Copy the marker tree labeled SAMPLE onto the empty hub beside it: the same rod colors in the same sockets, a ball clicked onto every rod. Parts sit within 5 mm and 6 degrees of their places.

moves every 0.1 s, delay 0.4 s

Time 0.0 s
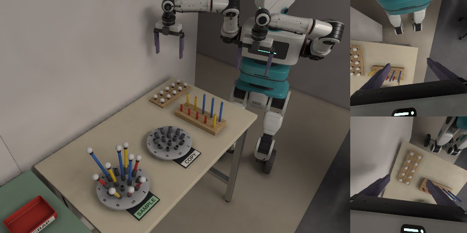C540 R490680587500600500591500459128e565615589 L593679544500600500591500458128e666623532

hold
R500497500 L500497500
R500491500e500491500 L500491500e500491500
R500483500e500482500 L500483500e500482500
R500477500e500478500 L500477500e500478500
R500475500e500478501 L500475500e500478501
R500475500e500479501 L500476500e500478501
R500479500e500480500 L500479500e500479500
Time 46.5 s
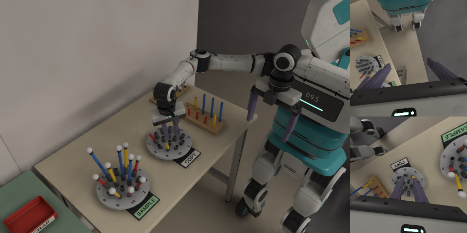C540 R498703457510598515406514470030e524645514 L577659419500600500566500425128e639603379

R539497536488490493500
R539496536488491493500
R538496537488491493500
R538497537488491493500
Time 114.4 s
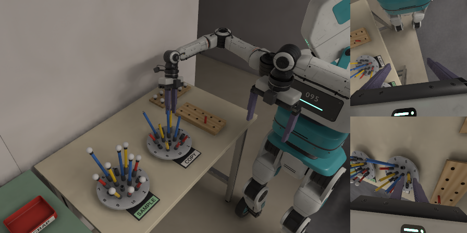C540 R493713506497590457563535569030e558649576 L577659419500600500566500425128e639603379

R551515504506496489500e511499506
R551516503506496488500e511501506
R550515503505497488500
R549515503505497489500
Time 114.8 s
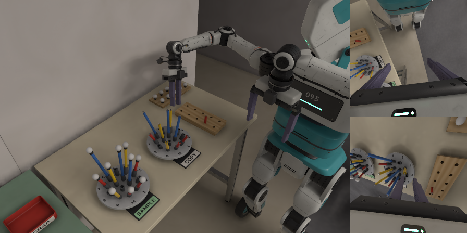C540 R502706511503591460564529571030e563648579 L577659419500600500566500425128e639603379

R546514503506497490500
R534515503504497492500
R519517502502498495500
R508513500
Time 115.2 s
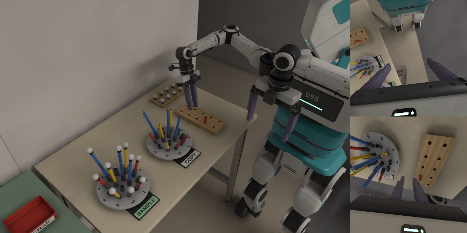C540 R524712513520593468564512576030e568647582 L577659419500600500566500425128e639603379

R502506500500500499500
R500501500
hold
hold
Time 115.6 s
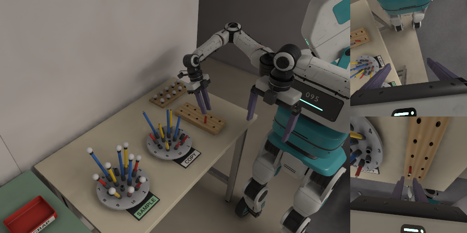C540 R539719514531592475562501579030e570646583 L577659419500600500566500425128e639603379

R499506500
R499514500
R500521500
R500525500
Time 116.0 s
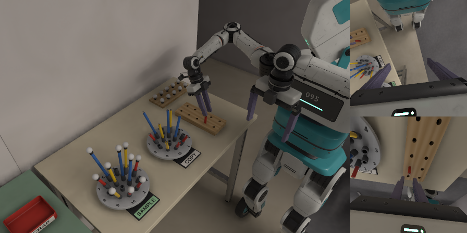C540 R539721514532591475562500579030e570646583 L577659419500600500566500425128e639603379

R500524500
R500519500e495504498
R500512500e499504500
hold
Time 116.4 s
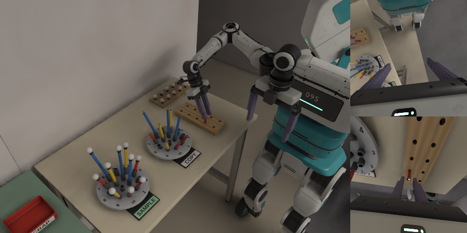C540 R539728514532591475562500579030e569645582 L577659419500600500566500425128e639603379

hold
R499499500500500500470
hold
hold
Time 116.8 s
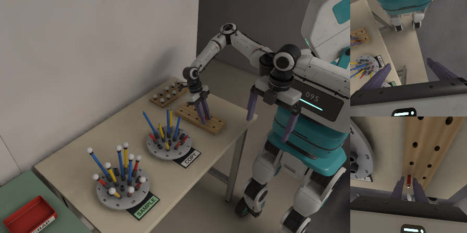C540 R539735514532591475562500579030e566647581 L577659419500600500566500425128e639604379

hold
hold
hold
hold
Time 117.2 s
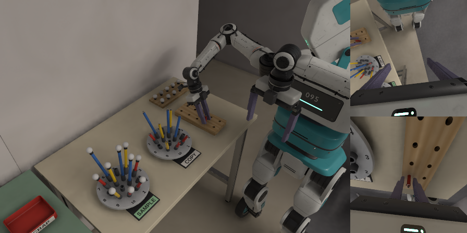C540 R539735514532591475562500579030e566647581 L577659419500600500566500425128e639603379

hold
R500489500
R499478500
R496471498499500501500
R490470494497500503500
R477478487492500506500
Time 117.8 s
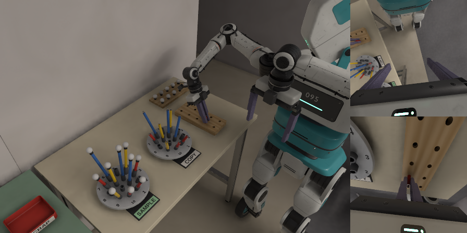C540 R539735514532591475562500579011e566647581 L577659419500600500566500425128e639603379

R465488481488501509500
R459493478486501510500e492509497
R458493478486501511500
R459493479487501511500
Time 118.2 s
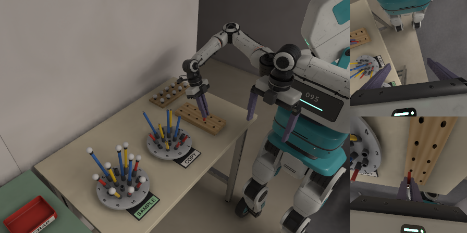C540 R537723513530592473562503579011e569646582 L577659419500600500566500425128e639603379

R463494481488502510500
R473501485491501507500
R483509489495501504500
R492508494
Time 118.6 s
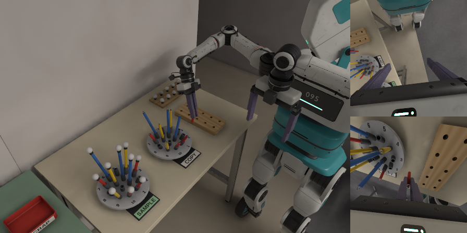C540 R520719504517588455560527575011e566649581 L577659419500600500566500425128e639603379

hold
R500500500500500501500
hold
hold
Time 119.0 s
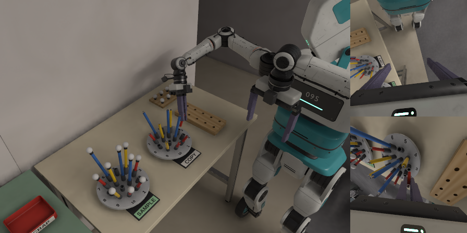C540 R508719497508582444558542570011e562650579 L577659419500600500566500425128e639603379

hold
R500502500
R499504499
R499505499
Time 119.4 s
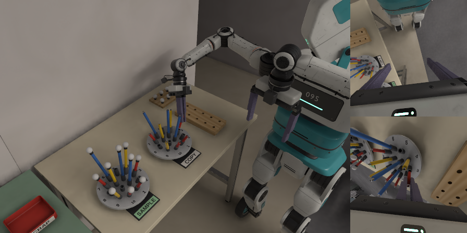C540 R507720496507582443557543569011e562650579 L577659419500600500566500425128e639603379

R499505499
R499505498
R499505498
R499505498
R499505498
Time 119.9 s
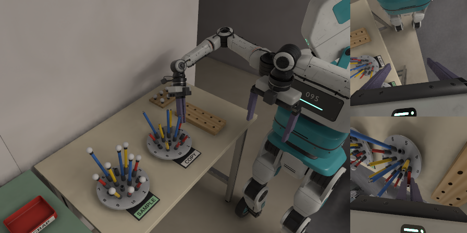C540 R507721496507582443557543570011e561650579 L577659419500600500566500425128e639603379

R498505498
R498506498
R498506498
R499505498
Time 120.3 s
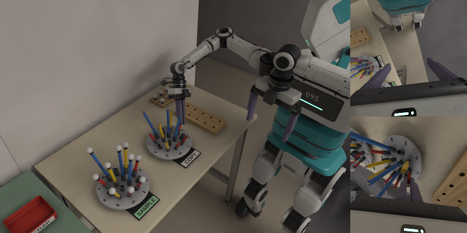C540 R506723495506582443557544569011e560650578 L577659419500600500566500425128e639603379

R499504498
R499504499
hold
hold
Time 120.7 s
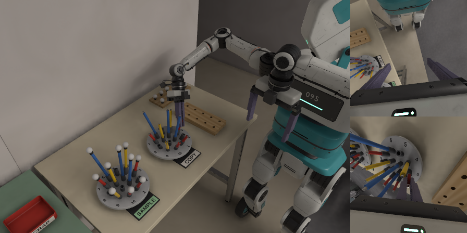C540 R506726494507582443557543570011e559650577 L577659419500600500566500425128e639603379

R499501500
hold
hold
hold
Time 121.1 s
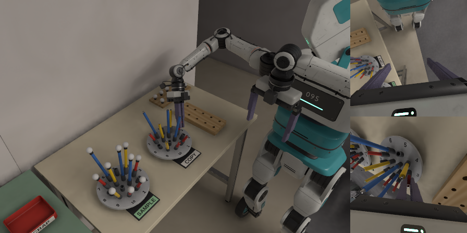C540 R505727494507582443557544569011e558650576 L577659419500600500566500425128e639603379

R500500500500500500500
hold
hold
hold
hold
R500500500500500500519
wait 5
R501496502
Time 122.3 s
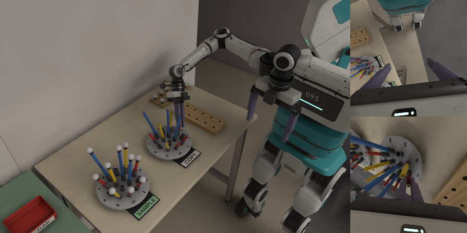C540 R505726494507582443557543570025e558650576 L577659419500600500566500425128e639603379

R504488505
R507479507
R508474509
R507475516501498501512
R504480528503496503500
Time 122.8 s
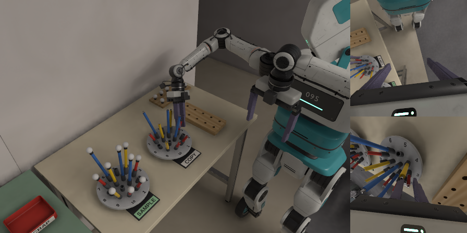C540 R506726494507582443557543570030e558650577 L577659419500600500566500425128e639603379

R501489539506493504500
R496500547508490506500e512501506
R493507551508489507500
R492509553508489507500
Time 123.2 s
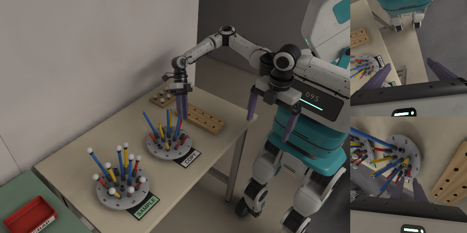C540 R508716499506583444556543570030e565649580 L577659419500600500566500425128e639603379

R492509553509488508500
R492508553509488508500
R492508553509489508500e508499503
R492508553509489508500e508501503
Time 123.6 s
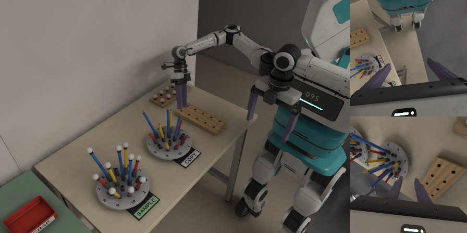C540 R507714519505588453543540581042e571648583 L577659419500600500566500425128e639603379

R492508553509489508500e508502503
R491507552509489508500
R491507552510489508500
R491508553510489508500
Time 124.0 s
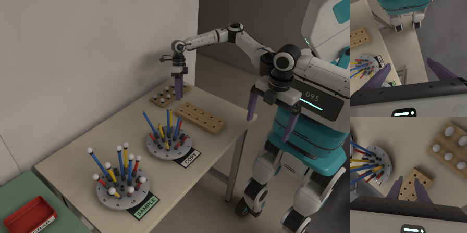C540 R503718545501594467521532592042e576647585 L577659419500600500566500425128e639603379

R491507553509489508500
R491507552509489508500e506504502
R491507551509489508500
R491507550509489508500
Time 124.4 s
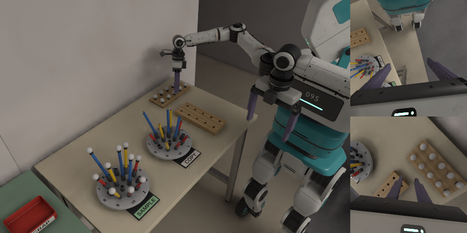C540 R500721565495597478503522597042e578647586 L577659419500600500566500425128e639603379

R493510541507491507500
R495514524505495504500
R497512511503498502500
R499506504
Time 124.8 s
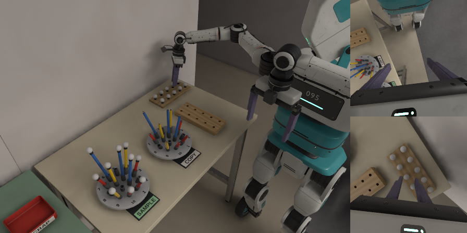C540 R496724588486598489485509598042e579648586 L577659419500600500566500425128e639602378

hold
hold
hold
R500509500
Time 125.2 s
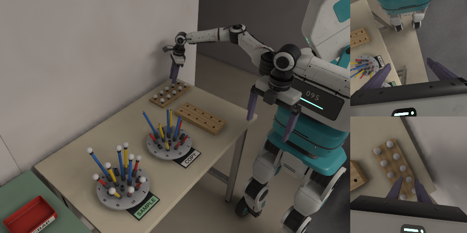C540 R493729600480598495476500597042e579649586 L577659419500600500566500425128e639602378

R500519500
R500522499
R500520499
R500512500
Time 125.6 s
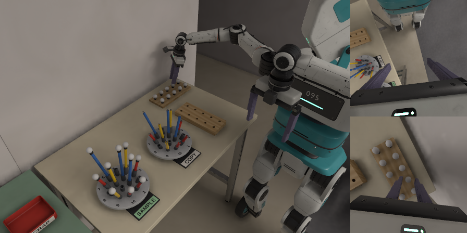C540 R493730600480598495476500597042e579649586 L577659419500600500566500425128e639602378

hold
hold
R500499500500500500460
R500500500500500500460
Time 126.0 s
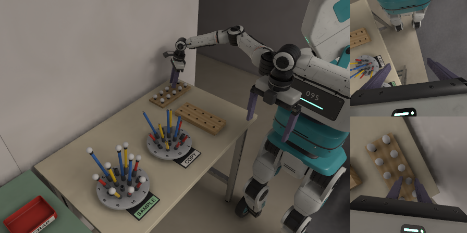C540 R493739600480598495476500597042e577651586 L577659419500600500566500425128e639602378

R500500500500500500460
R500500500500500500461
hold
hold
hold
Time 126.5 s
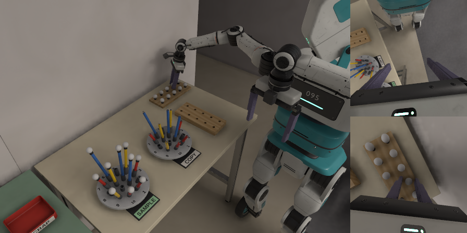C540 R493739600480598495476500597039e577651586 L577659419500600500566500425128e639602378

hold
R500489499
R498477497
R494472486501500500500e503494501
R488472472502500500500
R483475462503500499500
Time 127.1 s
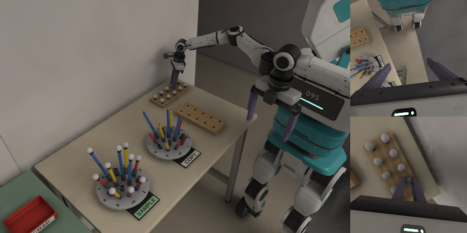C540 R493739600480598495476500597023e577651586 L577659419500600500566500425128e639602378

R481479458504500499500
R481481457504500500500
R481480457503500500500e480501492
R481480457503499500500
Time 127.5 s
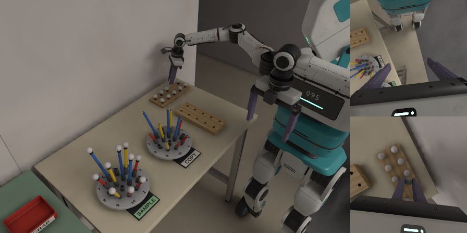C540 R490727592480598497476498597024e578648586 L577659419500600500566500425128e639602378

R481480457503499500500
R481481457504500499500
R481481457504500499500
R480480457504500500500
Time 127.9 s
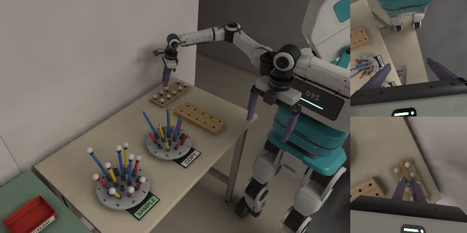C540 R482718573480598503476492597023e570646583 L577659419500600500566500425128e639602378

R481480457503500500500
R482481456504500500500
R484482455504500500500
R488484454504500500500
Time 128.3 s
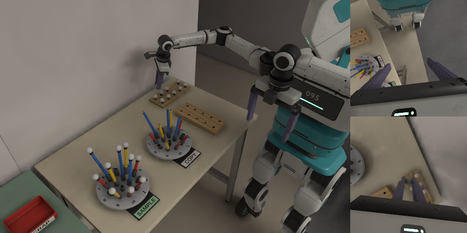C540 R473709554481598509475487596023e558647576 L577659419500600500566500425128e639602379

R493487452504500500500e473501468
R499490451504500500500e477499469
R505494451505500500500e480500470
R511497451505500500500e483501471
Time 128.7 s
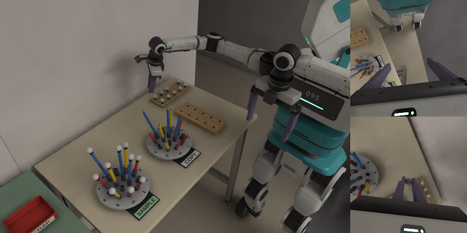C540 R466701535481597514475482595023e544650564 L577659419500600500566500425128e639602379

R515499452504500500500e485500472
R518502453503500499500
R519503453503500499500
R520504453504500499500e488499467
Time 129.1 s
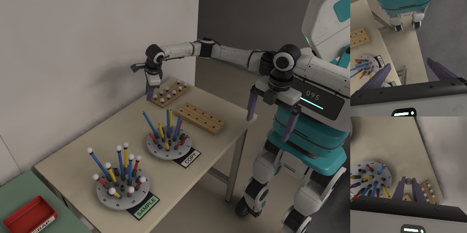C540 R467697513481596521476475594023e534651550 L577659419500600500566500425128e639602378

R520504453504500499500e490491466 Le500500500
R520503453504500499500e493484465
R520502453503499500500e494483463
R520502453503499500500e497480461
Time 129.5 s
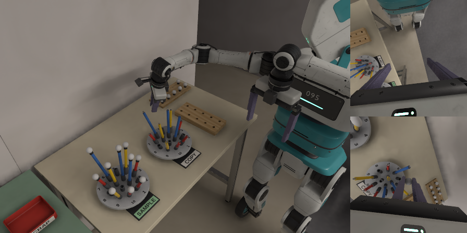C540 R475698492482595526476470592023e528651537 L577659419500600500566500425128e639602378

R520503454503500499500e499478455
R519503455504500499500e503480453
R517504458503500500500e506481455
R513508472502500500500e506488470
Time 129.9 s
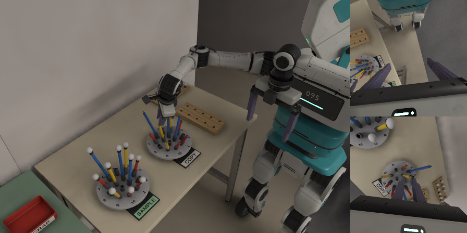C540 R484699472482593532475464590023e525646521 L577659419500600500566500425128e639602379

R508511487e503496487
R503509497
hold
R500501500
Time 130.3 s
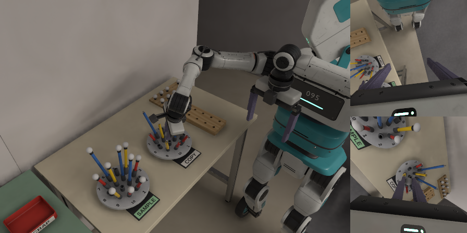C540 R492701453483591538475459588023e526637501 L577659419500600500566500425128e639602378

hold
R500500500
hold
R496501500
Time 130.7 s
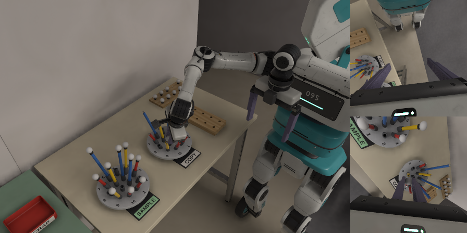C540 R493704451483591537475459588023e527636498 L577659419500600500566500425128e639602379

R489503499
R488505499
R492506500
R497506501500500501500
R500505502
R500505503
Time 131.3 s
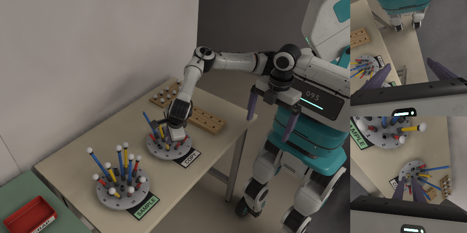C540 R491704451483591538475459588023e527637496 L577659419500600500566500425128e639602378

R500505503
R500503502
hold
R500500500
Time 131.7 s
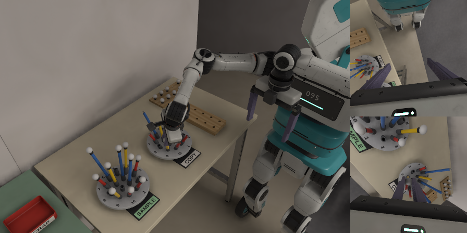C540 R489707452483591538475459588023e527638496 L577659419500600500566500425128e639602378

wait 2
R500504502
R500507503
R500508504
R501510505
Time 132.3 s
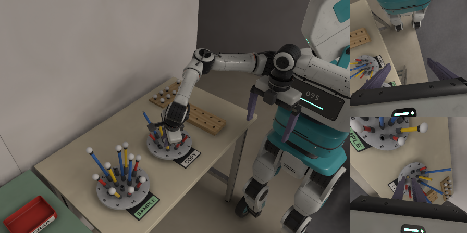C540 R489708452483591538475459588023e526638497 L577659419500600500566500425128e639602378

R500510505501500499500
hold
R500509505
hold
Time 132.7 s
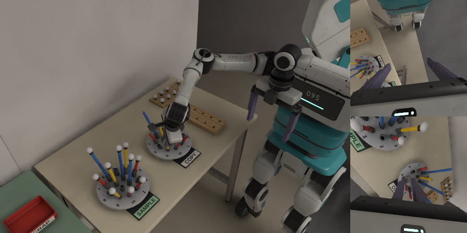C540 R489709453482591537475459588023e526639498 L577659419500600500566500425128e639602378

R500508505
R500505503
R500501501501501499519
R500500501
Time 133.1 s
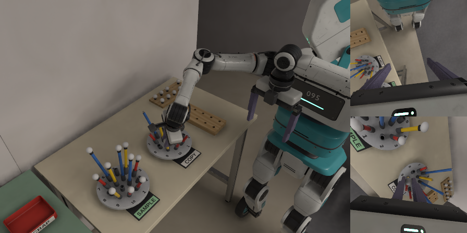C540 R489709453481591537475459588023e526639498 L577659419500600500566500425128e639602378

hold
hold
hold
hold
R500499499
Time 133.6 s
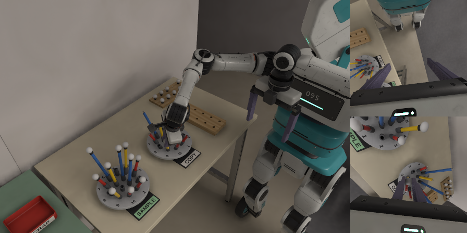C540 R489709453482591538475459588023e526639498 L577659419500600500566500425128e639603378

R499490495
R499479490
R498470489
R496467494499500499500
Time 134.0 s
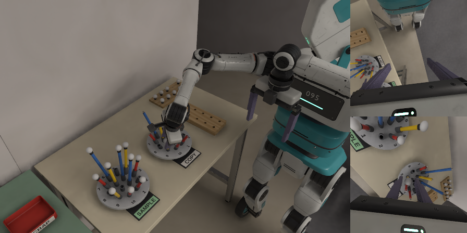C540 R489709453483591538475459588042e526639498 L577659419500600500566500425128e639602379

R491475514497500499500
R486486535496500499500
R483496547496500498500
R484502549496501497500
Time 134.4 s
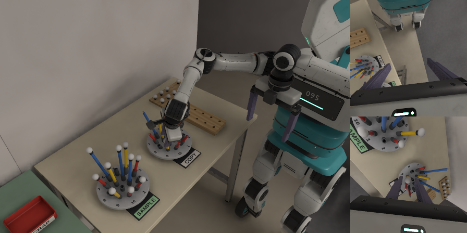C540 R489701450483591538475459588042e528636494 L577659419500600500566500425128e639602378

R485503549495501498500
R485503549495501498500
R485503550496501498500
R485503549496500498500
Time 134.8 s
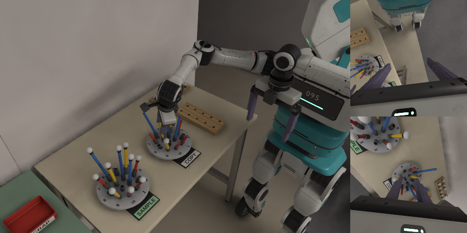C540 R483694462485593533474464590042e526633507 L577659419500600500566500425128e639602378

R487504549496500498500
R490506550496501498500
R494508550496501498500e514508537
R498510550496501499500e516508537
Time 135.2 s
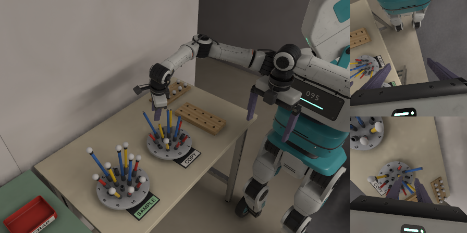C540 R477695484488596527475471592042e527636527 L577659419500600500566500425128e639602378

R503512550496500498500
R507514549496500498500
R510515548496501498500
R513516547496501498500
